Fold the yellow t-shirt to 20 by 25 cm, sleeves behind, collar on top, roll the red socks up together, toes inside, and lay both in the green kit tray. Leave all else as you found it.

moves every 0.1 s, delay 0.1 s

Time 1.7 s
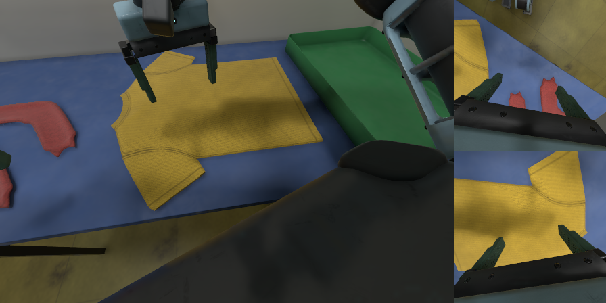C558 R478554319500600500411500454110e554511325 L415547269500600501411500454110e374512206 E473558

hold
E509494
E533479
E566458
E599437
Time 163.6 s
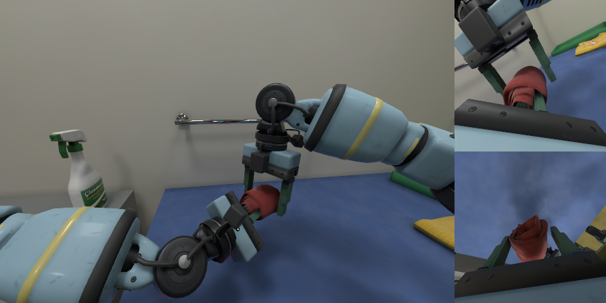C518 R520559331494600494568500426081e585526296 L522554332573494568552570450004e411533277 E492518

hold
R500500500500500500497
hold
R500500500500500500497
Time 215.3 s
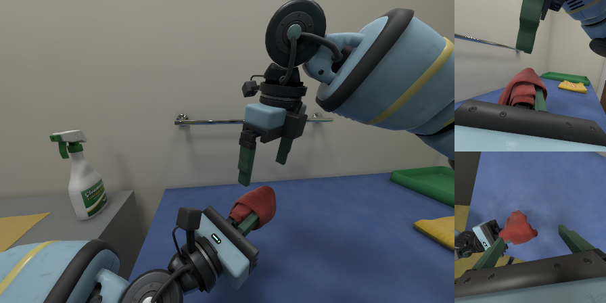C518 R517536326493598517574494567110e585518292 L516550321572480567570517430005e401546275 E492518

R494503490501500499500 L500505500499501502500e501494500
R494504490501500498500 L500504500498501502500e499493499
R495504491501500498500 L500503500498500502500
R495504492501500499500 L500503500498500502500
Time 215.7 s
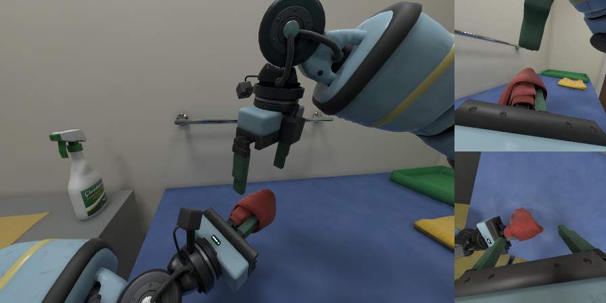C518 R515537321495598519573491567110e584517292 L516551321573484566568517429005e401544275 E492518

R496506494501500499500 L501505500
R496505496501500499500 L500503501499500502500
R497505497501500499500
R497506498501500499500 L500500500499500501500
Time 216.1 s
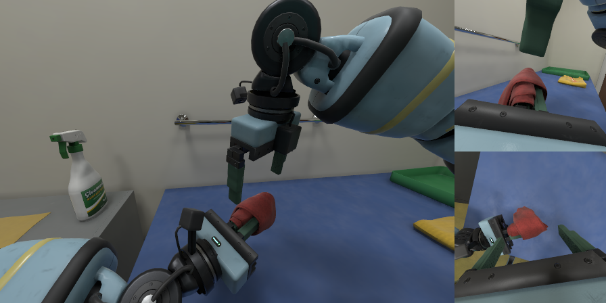C518 R513539319496598520573489567110e583517292 L516553321573487567568517429005e401543275 E492518

R498508499
R498508499
R498508500
R498507500
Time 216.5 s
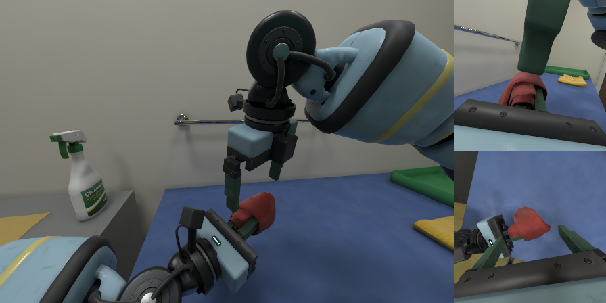C518 R512543318497598521573488567110e583518293 L516553321573488567568517429005e401543275 E492518

R499507501
R499507501
R499506501
hold
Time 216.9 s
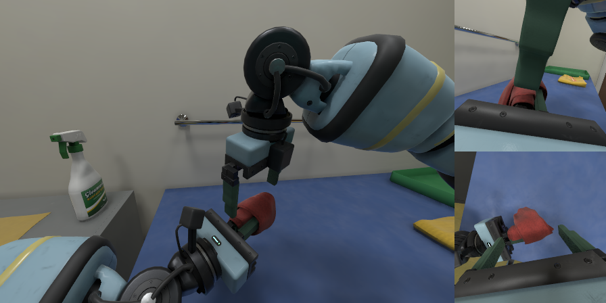C518 R511546319497598521573488567110e583520294 L516553321573488567568517429005e401543275 E492518

hold
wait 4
R500501500
R500503500
R500504501
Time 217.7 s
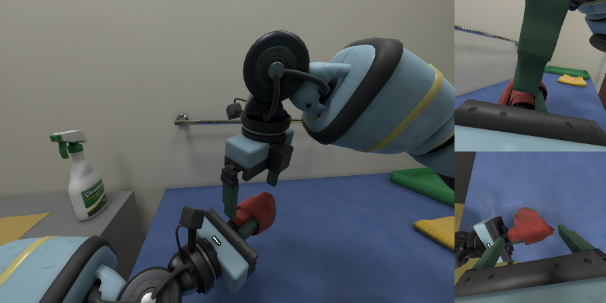C518 R511546319497598521573488567110e583520294 L516553321573488567568517429005e401543275 E492518

R500504501
R499505501
R499505501
R500504501
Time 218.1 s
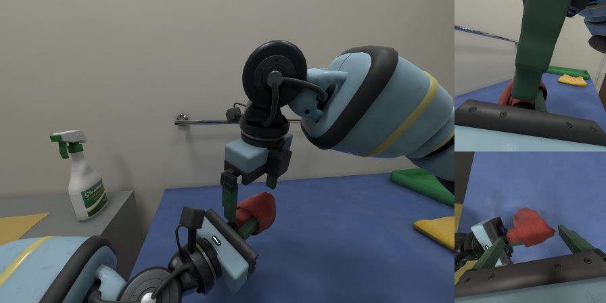C518 R511548319497598521573488567110e583521294 L516553321573488567568517429005e401543275 E492518

R500504501
R500504501
R500504501
R500503501
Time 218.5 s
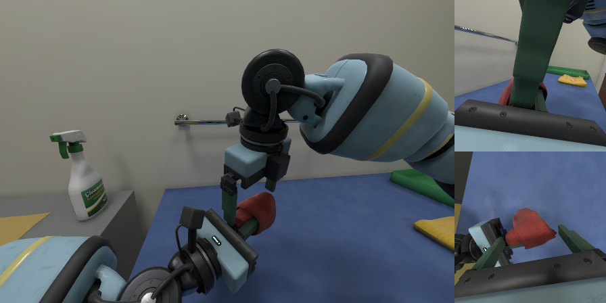C518 R511550320497598521573488567110e584522295 L516553321573488567568517429005e401543275 E492518

R500503500
R500503500
R500502501
R500502501
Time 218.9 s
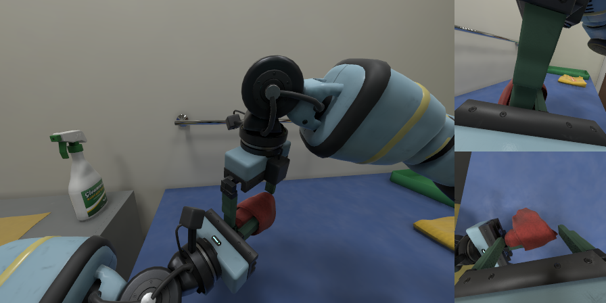C518 R511551320497598521573488567110e584523295 L516553321573488567568517429005e401543275 E492518

R500503501
hold
R500502500
hold
